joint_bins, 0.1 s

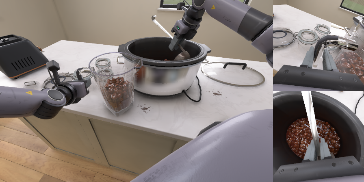R joints 98 68 -79 79 -95 84 11, 538 -480 211, 42 1 -91, 2 -100 0, 16. L joints 114 1 -137 93 9 -37 -42, 588 -53 130, 79 -48 -38, -49 -87 8, 29. Torso joints 422. Camera 131 -42 439, 65 -37 -67, -50 -87 0

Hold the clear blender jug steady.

123 130 127 130 128 123 129 0 128 128 128 128 128 128 128 0 128
